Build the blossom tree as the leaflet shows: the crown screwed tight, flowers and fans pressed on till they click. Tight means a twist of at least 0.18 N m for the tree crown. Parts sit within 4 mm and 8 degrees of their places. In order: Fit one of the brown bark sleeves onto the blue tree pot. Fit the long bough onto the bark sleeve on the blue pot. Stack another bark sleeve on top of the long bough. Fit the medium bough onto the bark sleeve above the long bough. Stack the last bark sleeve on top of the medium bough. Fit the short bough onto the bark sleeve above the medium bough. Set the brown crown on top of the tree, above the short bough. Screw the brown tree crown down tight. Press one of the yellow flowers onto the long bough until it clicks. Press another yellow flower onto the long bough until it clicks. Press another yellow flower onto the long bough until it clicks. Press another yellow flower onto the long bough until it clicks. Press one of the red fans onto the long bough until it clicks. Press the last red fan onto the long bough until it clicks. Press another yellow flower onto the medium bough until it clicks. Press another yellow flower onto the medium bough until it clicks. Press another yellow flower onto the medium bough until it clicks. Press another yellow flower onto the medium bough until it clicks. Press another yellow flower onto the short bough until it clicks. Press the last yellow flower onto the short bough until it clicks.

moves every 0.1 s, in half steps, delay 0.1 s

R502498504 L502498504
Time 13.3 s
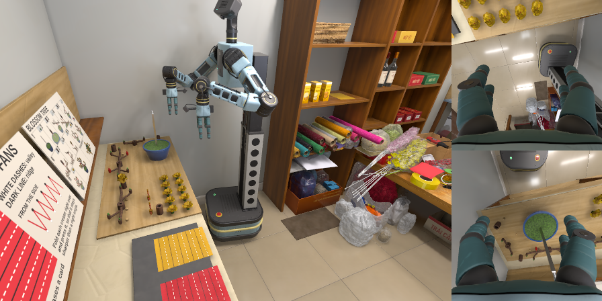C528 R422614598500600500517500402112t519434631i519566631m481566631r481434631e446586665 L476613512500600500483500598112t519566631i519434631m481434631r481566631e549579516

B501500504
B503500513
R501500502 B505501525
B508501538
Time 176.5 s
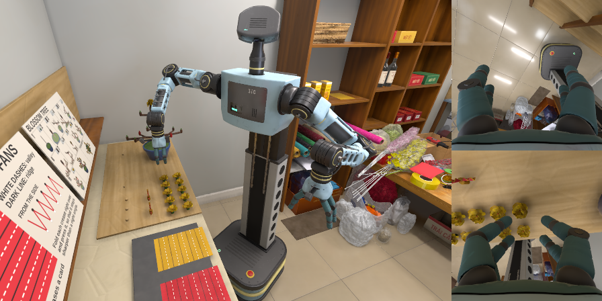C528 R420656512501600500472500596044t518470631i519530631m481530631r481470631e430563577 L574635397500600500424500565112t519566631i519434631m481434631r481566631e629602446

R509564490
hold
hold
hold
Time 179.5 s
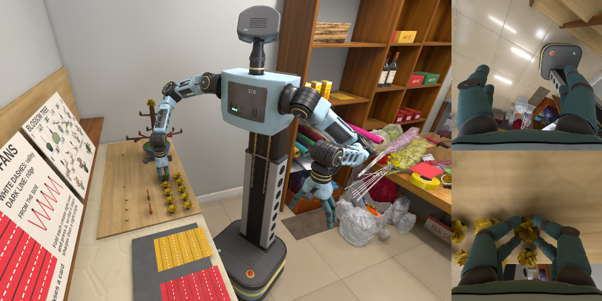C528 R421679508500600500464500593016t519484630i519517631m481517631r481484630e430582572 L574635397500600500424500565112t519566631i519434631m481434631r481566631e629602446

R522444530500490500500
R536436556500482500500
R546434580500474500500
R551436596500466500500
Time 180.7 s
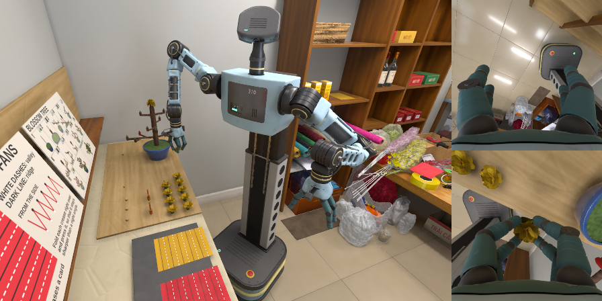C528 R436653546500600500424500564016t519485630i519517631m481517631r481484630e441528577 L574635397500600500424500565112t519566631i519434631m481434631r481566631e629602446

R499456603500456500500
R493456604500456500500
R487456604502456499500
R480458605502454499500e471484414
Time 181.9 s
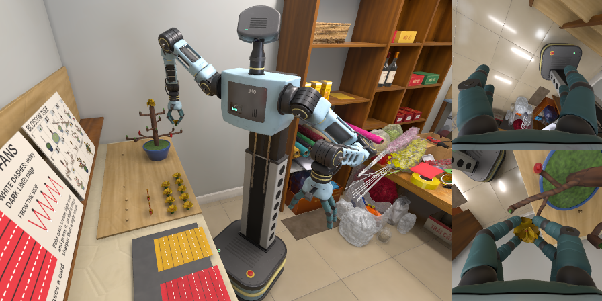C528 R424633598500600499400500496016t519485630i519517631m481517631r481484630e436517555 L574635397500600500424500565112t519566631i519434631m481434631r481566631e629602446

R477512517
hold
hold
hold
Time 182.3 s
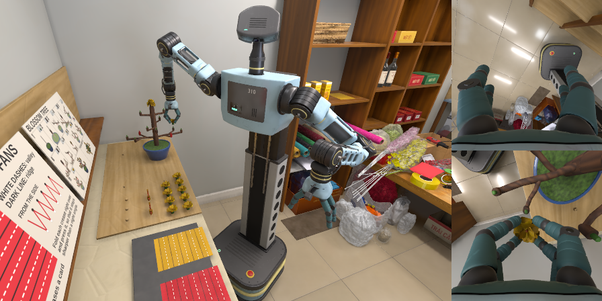C528 R418635604500600500401500489016t519484630i519516631m481517631r481484630e434521558 L574635397500600500424500565112t519566631i519434631m481434631r481566631e629602446

Ri501484493m501484493r501516494
hold
hold
R501500497i501484493m501484493r501516493
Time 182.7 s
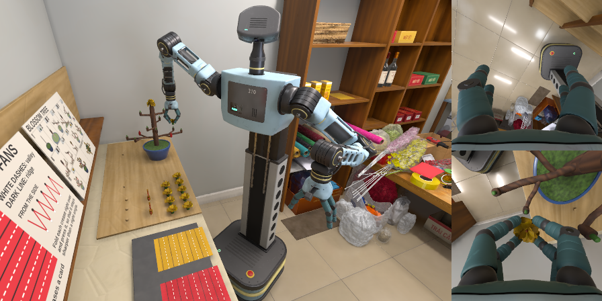C528 R418635604500600500401500489016t519484630i519516630m481517630r481483630e434521558 L574635397500600500424500565112t519566631i519434631m481434631r481566631e629602446

R502500495i501484493m501484493r501516493
R502500490i501484493m501484493r501516493
R504500489i501484493m501484493r501516493
R503500488i501484493m501484493r501516493
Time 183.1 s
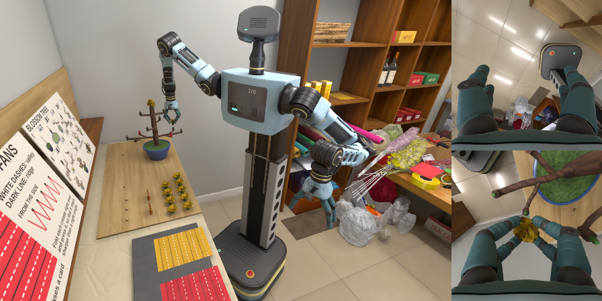C528 R418635603500600500401500489016t519484630i519516630m481517630r481483630e434521557 L574635397500600500424500565112t519566631i519434631m481434631r481566631e629602446

R505500487i501484494m501484494r501516494
R505500487i501484494m501484494r501516494
R505500487i501484494m501484494r501516494
R503500488i501484493m501484493r501516493
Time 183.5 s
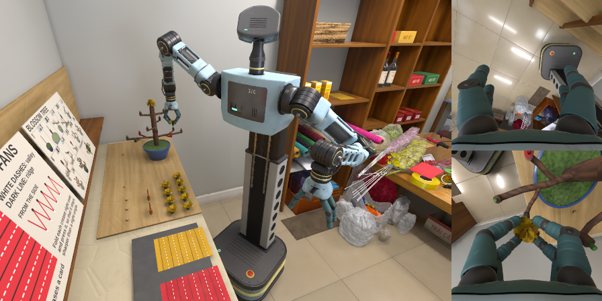C528 R419635600500600500401500489016t519484630i519516630m481517631r481483630e435520556 L574635397500600500424500565112t519566631i519434631m481434631r481566631e629602446

R501504488i501484493m501484494r501516494
R503506492i501484493m501484494r501516494
R502510495i501484493m501484493r501516493
R502512499i501484493m501484493r501516493
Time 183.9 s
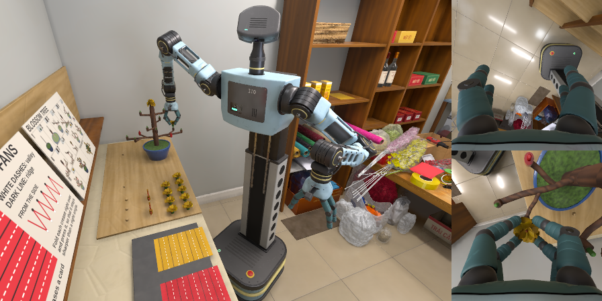C528 R419636599500600500401500489016t519484630i519516630m481517631r481483630e435519556 L574635397500600500424500565112t519566631i519434631m481434631r481566631e629602446

R502514499i501484493m502484493r502516493
R502512499i502484494m502484494r502516494
R502512499i502484494m502484494r502516494
R503510501i502484493m502484493r502516493
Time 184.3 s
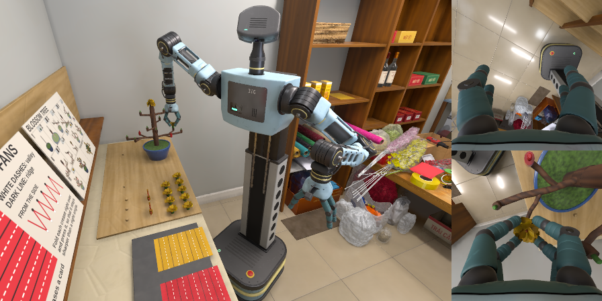C528 R419638598500600500401500489016t519484630i519516630m481517630r481483630e434520557 L574635397500600500424500565112t519566631i519434631m481434631r481566631e629602446

Ri502484493m502484494r502516494
Ri502484493m502484494r502516494
R500500500i502484493m502484493r502516494
Ri502484493m502484493r502516494
Ri502484493m502484493r502516493
Ri502484494m502484494r502516494
Ri502484494m502484494r502516494
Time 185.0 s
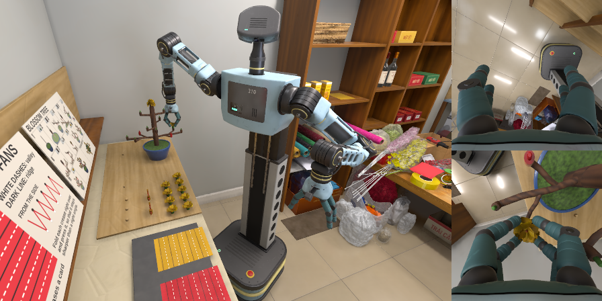C528 R419639598500600500401500489017t519484631i519517631m481518631r481483630e434521557 L574635397500600500424500565112t519566631i519434631m481434631r481566631e629602446

Ri502484494m502484494r502516494
Rt499506498i501489496m501489496r501511496
Rt500502500i500497499m500497499r500503499
Rt500499500i500501500m500501500r500499500
R503500501t500497500i500503500m500503500r500497500
Rt500494500i500505500m500505500r500495500
Rt500486500i500513500m500513500r500487500
Ri500514500m500513500
Rt500493500i500508500m500508500r500492500
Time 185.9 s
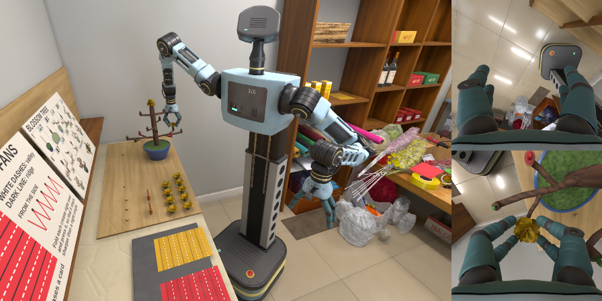C528 R419639598500600500401500489035t519474631i519525631m481526631r481475631e434521557 L574635397500600500424500565112t519566631i519434631m481434631r481566631e629602446

Rm500502500r500498500
hold
Ri500499500
hold
R500496500
R500486500
R500472500
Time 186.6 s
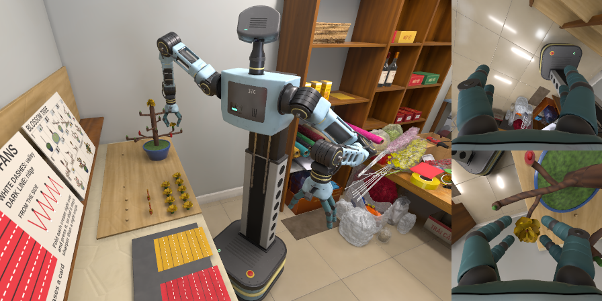C528 R419638598500600500401500489044t519470631i519530631m481530631r481470631e434521557 L574635397500600500424500565112t519566631i519434631m481434631r481566631e629602446

R503454501
R508440508
R525432526
R543432549
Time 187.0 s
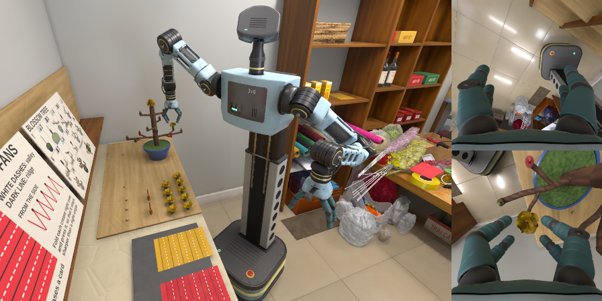C528 R420631599500600500401500489044t519470631i519530631m481530631r481470631e436517554 L574635397500600500424500565112t519566631i519434631m481434631r481566631e629602446

R560446568
R568462575
R564478570
R551488556
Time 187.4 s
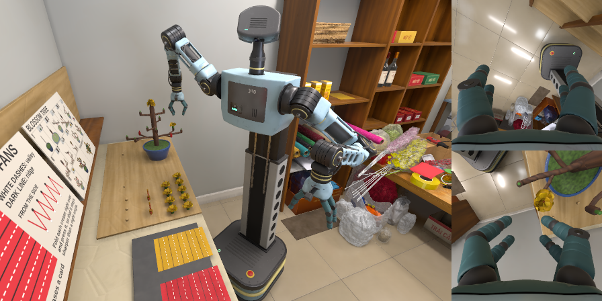C528 R429622609499600500401499489044t519470631i519530631m481530631r481470631e440513556 L574635397500600500424500565112t519566631i519434631m481434631r481566631e629602446

R532494534
hold
R504498505
hold
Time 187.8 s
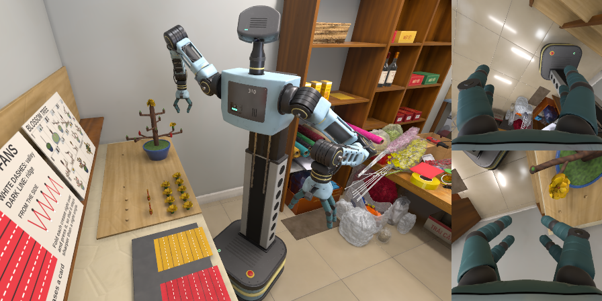C528 R434621615499600500401499489044t519470631i519530631m481530631r481470631e442514560 L574635397500600500424500565112t519566631i519434631m481434631r481566631e629602446

hold
R500498500 L500498500
R502488499e498490501 L500488500e500488500
R502472499e498474501 L502472499e500472500
R502452499e500456500 L502454499e500456500
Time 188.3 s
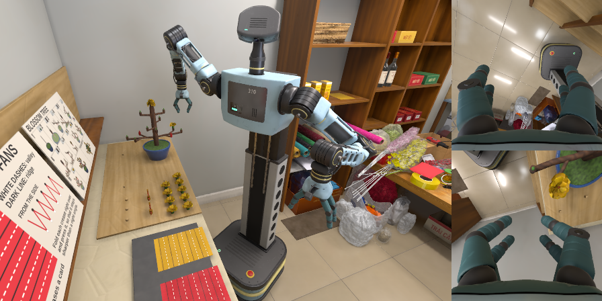C528 R434621615500600500401500489044t519470631i519530631m481530631r481470631e442514560 L574634397500600500424500565112t519566631i519434631m481434631r481566631e629602446

R500440500e501446497 L502440499e499448498
R501434502e502442495 L500434500e498444496
R500438500e501444497 L500438500e499444498
R500444500e500446500 L501446502e500444500
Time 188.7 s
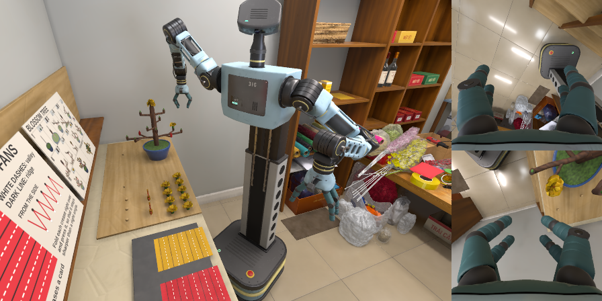C528 R434612615500600500401500489044t519470631i519530631m481530631r481470631e442505559 L574625397500600500424500565112t519566631i519434631m481434631r481566631e629594445

R502456499e499450507 L503458501e502446504
R502472499e499466507 L503474501e502460505
hold
L500496500
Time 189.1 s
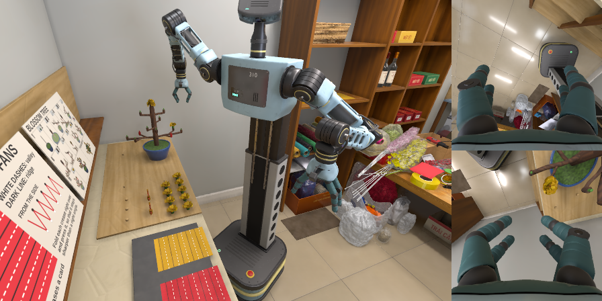C528 R434604615500600500401500489044t519470631i519530631m481530631r481470631e442497560 L574617397500600500424500565112t519566631i519434631m481434631r481566631e629585446

R500498500
hold
hold
hold
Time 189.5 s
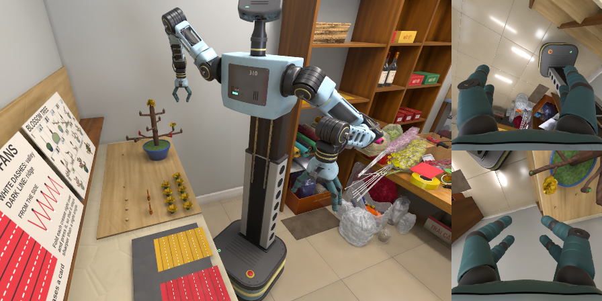C528 R434603615500600500401500489044t519470631i519530631m481530631r481470631e442496560 L574617397500600500424500565112t519566631i519434631m481434631r481566631e629584446

R501506487500502500500
R500512470500506500500
R499524444500510500500
R499532422500516500500
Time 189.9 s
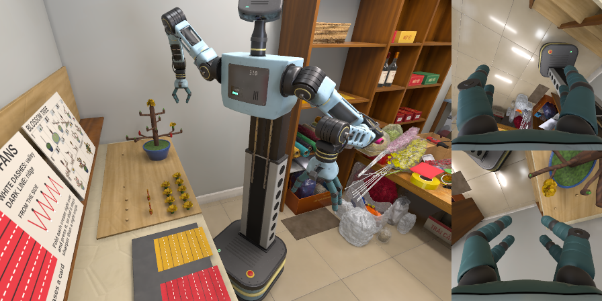C528 R434605613500600500400500491044t519470631i519530631m481530631r481470631e442496559 L574617397500600500424500565112t519566631i519434631m481434631r481566631e629584446

R495542399500522500500
R494548387498526501500
R495552378497530499500
R496554377497534499500
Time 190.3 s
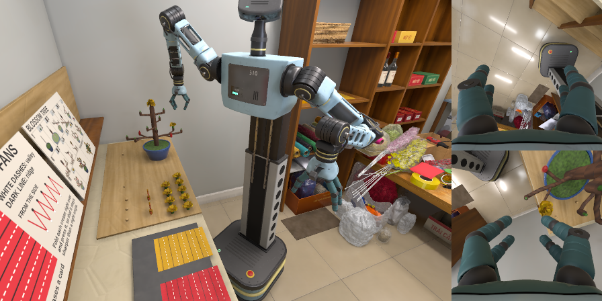C528 R433612596500600501400500503044t519470631i519530631m481530631r481470631e441494554 L574617397500600500424500565112t519566631i519434631m481434631r481566631e629584446

R497554379499538498500
R495554380498540501500
R494552382498540501500
R495552384498540501500
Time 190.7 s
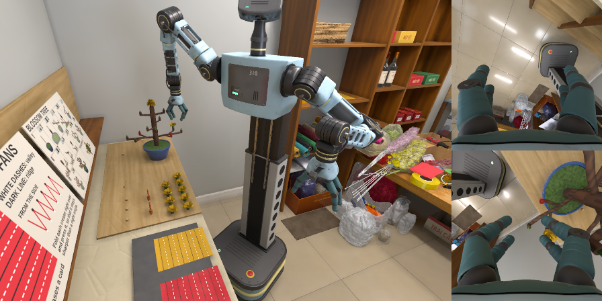C528 R432621576500600501403500525044t519470631i519530631m481530631r481470631e439495549 L574617397500600500424500565112t519566631i519434631m481434631r481566631e629584446

R496552386498540501500
R497552388498542501500
R497552388498542501500
R497552388498542501500e487578606
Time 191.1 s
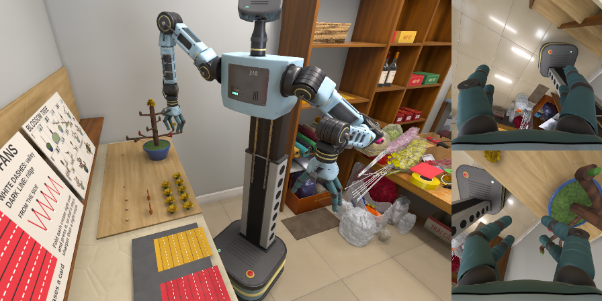C528 R431630557500600501412500547044t519470631i519530631m481530631r481470631e437498555 L574617397500600500424500565112t519566631i519434631m481434631r481566631e629584446

R494552387498540501500e474598586
R492552388498542501500
R491554386498542501500
R493556385499540503500
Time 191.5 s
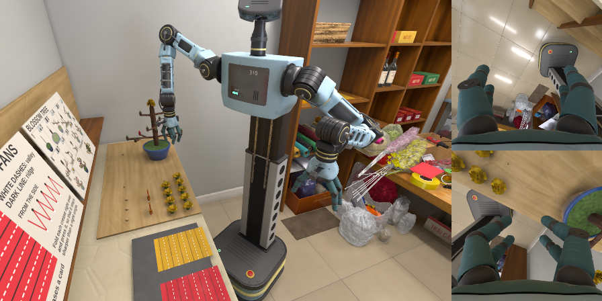C528 R430639538501600500426501567044t519470631i519530631m481530631r481470631e434513570 L574617397500600500424500565112t519566631i519434631m481434631r481566631e629584446

R493558385499540503500
R495560384499538503500
R495564384498538501500
R496568386498536501500
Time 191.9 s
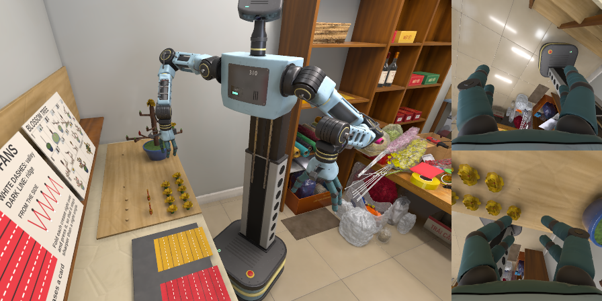C528 R428649519501600500443500582044t519470631i519530631m481530631r481470631e430541577 L574617397500600500424500565112t519566631i519434631m481434631r481566631e629584446

R496574386499532503500
R496576391501528502500
R500576410501522502500
R501568436499516503500
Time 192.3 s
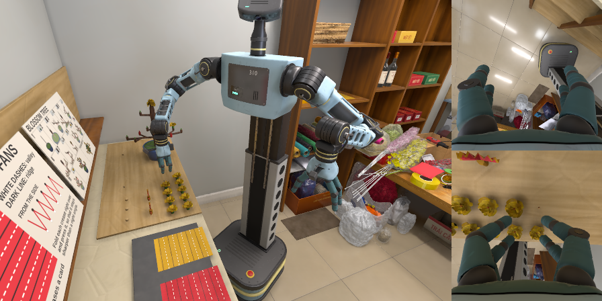C528 R426661500501600500459501591044t519470631i519530631m481530631r481470631e435574572 L574617397500600500424500565112t519566631i519434631m481434631r481566631e629584446

R503548466
hold
hold
hold
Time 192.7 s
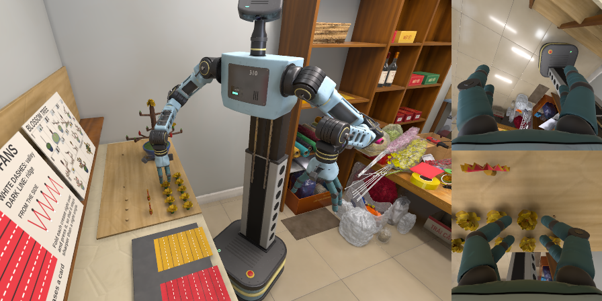C528 R427669493501600500465500593044t519470631i519530631m481530631r481470631e438586564 L574617397500600500424500565112t519566631i519434631m481434631r481566631e629584446

hold
hold
R501520502t500505500i500495500m500495500r500505500
R503538503503500501500
R503550503
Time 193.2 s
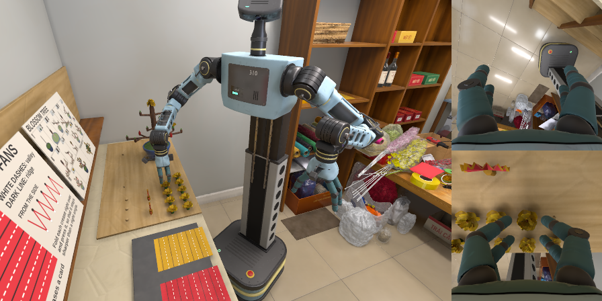C528 R427670493500600499464501593042t519471631i519529631m481529631r481471631e439586564 L574617397500600500424500565112t519566631i519434631m481434631r481566631e629584446

R503548501t500505500i500495500m500495500r500504500
R501536502i500495500m500495500r500504500
R501524502t500504500m500495500r500504500
R501512502t500504500i500496500m500495500r500504500
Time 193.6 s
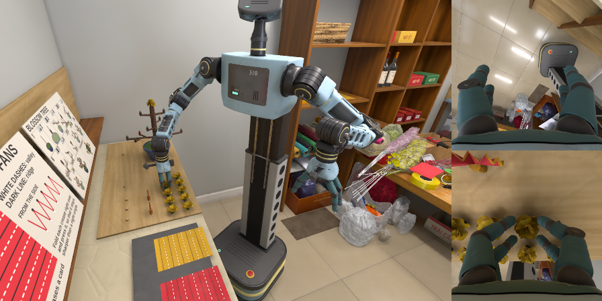C528 R427678494500600501464499593030t519477631i519523631m481523631r481476631e441590561 L574617397500600500424500565112t519566631i519434631m481434631r481566631e629584446

Rt500504500i500496500m500495500r500504500
Rt500504500i500496500m500495500r500504500
R501500502t500504500i500496500m500495500r500504500
Rt500499500i500498500m500501500r500499500
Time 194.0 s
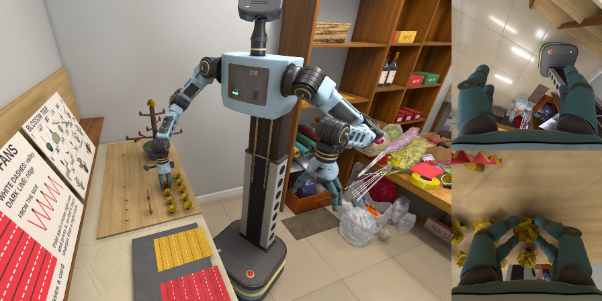C528 R427679494500600501464499593021t519481631i519519631m481519631r481481631e441591560 L574617397500600500424500565112t519566631i519434631m481434631r481566631e629584446

Rt500504499i500494498m500493498r500506498
Rt500508497i500487496m500486495r500513496
Rt500512495i500483493m500481492r500518493
Rm500483493
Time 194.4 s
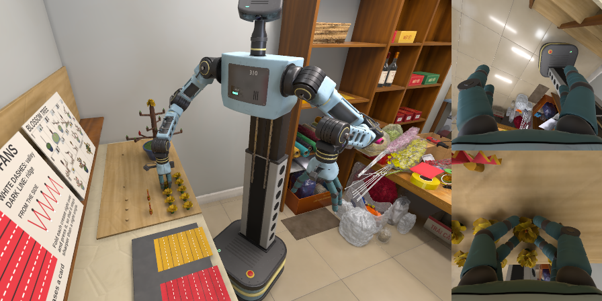C528 R427679494500600501464499593018t519483631i519517631m481517631r481482631e441591560 L574617397500600500424500565112t519566631i519434631m481434631r481566631e629584446

Rm500485494
R501492502t499509497
R501476502
R486458504500496500500e480474513
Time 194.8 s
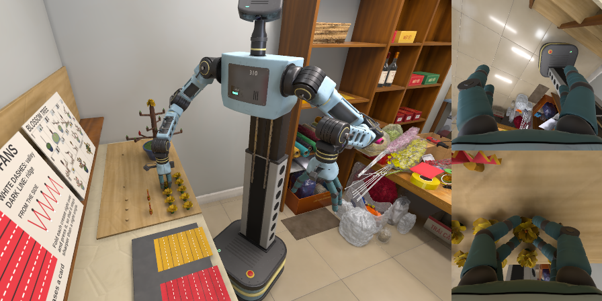C528 R427679494500600501464499593015t520484630i519516630m481514630r481483630e441590560 L574617397500600500424500565112t519566631i519434631m481434631r481566631e629584446

R463444510497490499500
R432436519500484500500
R407432532500478500500
R394434542500472500500
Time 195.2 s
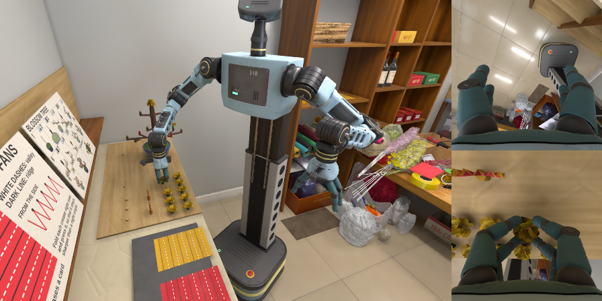C528 R422671495500600500460500592014t519486630i519516630m481513630r481484630e438585563 L574617397500600500424500565112t519566631i519434631m481434631r481566631e629584446

R388436549499468498500
R390440557500464500500
R393440564500462500500
R397442569500462500500
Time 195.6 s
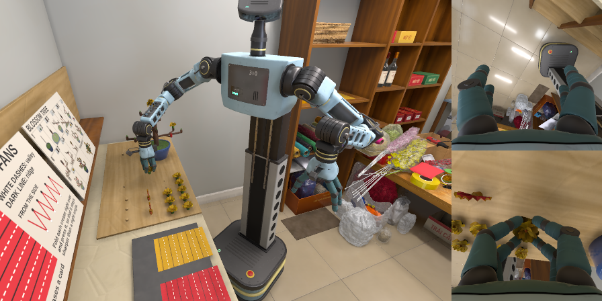C528 R404661502500600500445500583013t519487629i519516630m481513630r481483630e433576567 L574617397500600500424500565112t519566631i519434631m481434631r481566631e629584446

R404444575500460500500t499505498
R408446580500460500500
R413448586500458500500
R417448591500458500500
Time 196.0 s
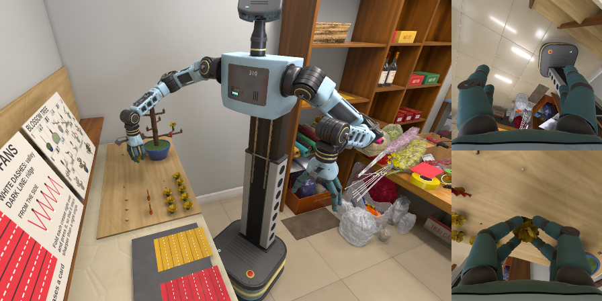C528 R387651514500600500427500569013t519487629i519516630m481513630r481483630e430566570 L574617397500600500424500565112t519566631i519434631m481434631r481566631e629584446

R422450595501458502500
R428450599501458502500
R433454606500460500500
R438454612500462500500
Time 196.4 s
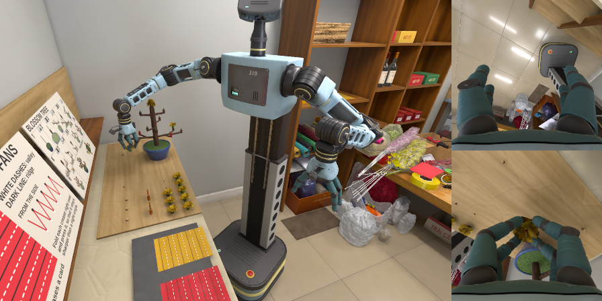C528 R374643530500600500413500549013t519487629i519516630m481512630r481483630e429558574 L574617397500600500424500565112t519566631i519434631m481434631r481566631e629584446

R445456618500462500500i500484494m500490496
R450460625501464502500
R456466629501468502500
R466478617501474502500
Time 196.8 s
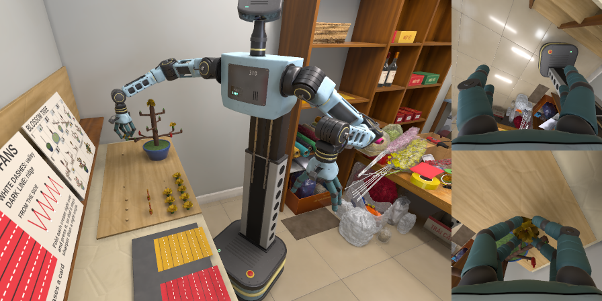C528 R364636549501600499404501529012t519487629i519516630m481512629r481483630e429551576 L574617397500600500424500565112t519566631i519434631m481434631r481566631e629584446

R477498593500480500500
R487510560502486499500
R494512531
hold
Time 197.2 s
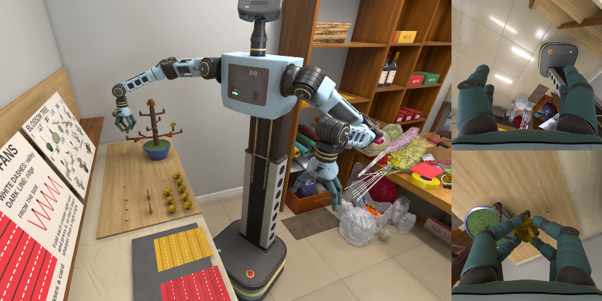C528 R359635566500600499401501517012t519487629i519516630m481511629r481483630e430552576 L574617397500600500424500565112t519566631i519434631m481434631r481566631e629584446

hold
R504498498501500502500
Rt500504499i500484493m500491496
hold
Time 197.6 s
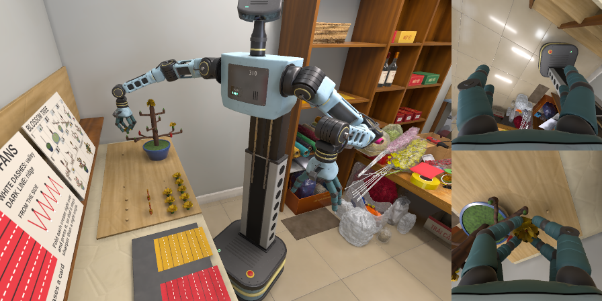C528 R359636567501600500401501515012t519487629i519516630m481511629r481483630e430553575 L574617397500600500424500565112t519566631i519434631m481434631r481566631e629584446

R503498501
hold
hold
hold
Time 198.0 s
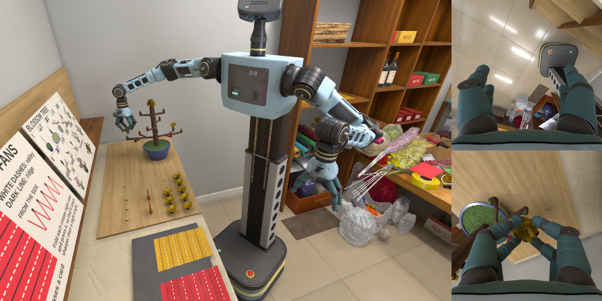C528 R359635567500600500401500515012t519487629i519515630m481511629r481483630e430553575 L574617397500600500424500565112t519566631i519434631m481434631r481566631e629584446

R504498500
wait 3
R502496499
R502496495
R500496491
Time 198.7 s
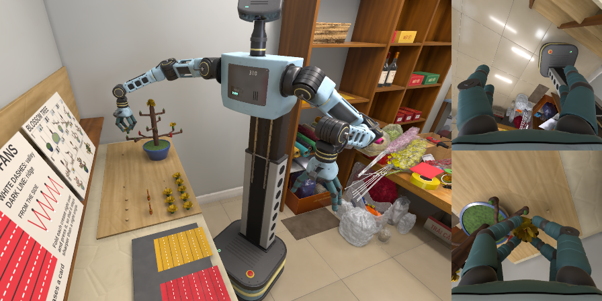C528 R359635567500600500401500515012t519487629i519515630m481511629r481483630e430552576 L574617397500600500424500565112t519566631i519434631m481434631r481566631e629584446

R501496488
R501498488i500484493m500492497r500517493
R501498488
R501498488
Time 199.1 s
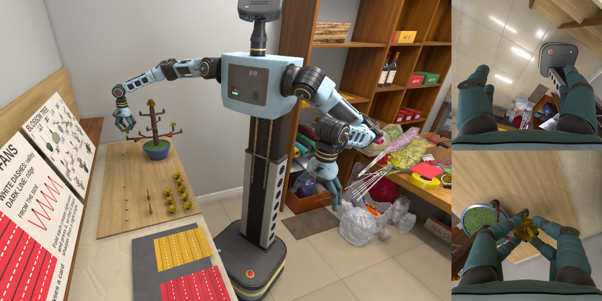C528 R359635566500600500401500515012t519487629i519515630m481511629r481483630e430552575 L574617397500600500424500565112t519566631i519434631m481434631r481566631e629584446

R501496487
R501498487
R501500488
R502504490
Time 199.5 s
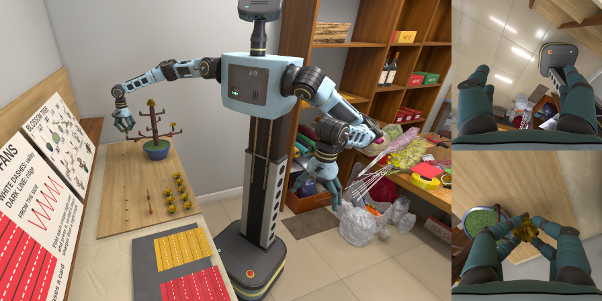C528 R359635564500600500401500515012t519487629i519515630m481512629r481483630e429553575 L574617397500600500424500565112t519566631i519434631m481434631r481566631e629584446

R501508493
R502510495
R502512499
R503512501
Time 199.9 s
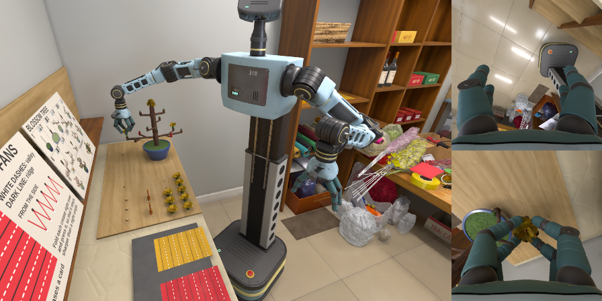C528 R358636562500600500401500515012t519487629i519515630m481511629r481483630e429555574 L574617397500600500424500565112t519566631i519434631m481434631r481566631e629584446

R503512501
R502512499
hold
hold
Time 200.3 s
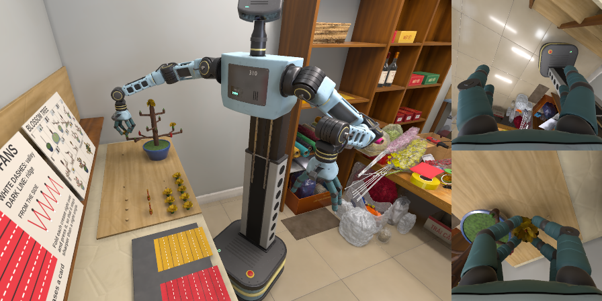C528 R358638562500600500401500515013t519486630i519515630m481512630r481483630e429557574 L574617397500600500424500565112t519566631i519434631m481434631r481566631e629584446

hold
hold
Rt499503499i500492497m500495498r500509497
Rt500501500i500501500m500499500r500499500
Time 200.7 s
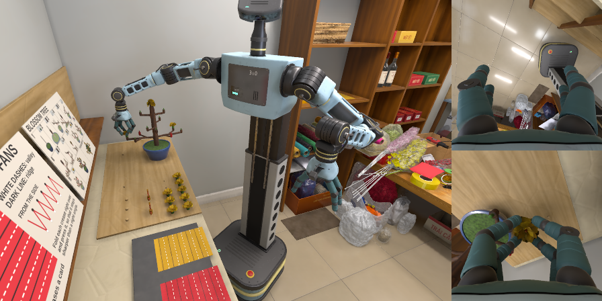C528 R359639562500600500401500516014t520485630i519515630m481514630r481483630e429557574 L574617397500600500424500565112t519566631i519434631m481434631r481566631e629584446

Rt500499500i500502500m500501500r500498500
Rt499497500i500504500m500503500r500496500
Rt499489500i500510500m500512500r500489500
Rt499486500i500514500m500516500r500486500
Rt499488500i500511500m500515500
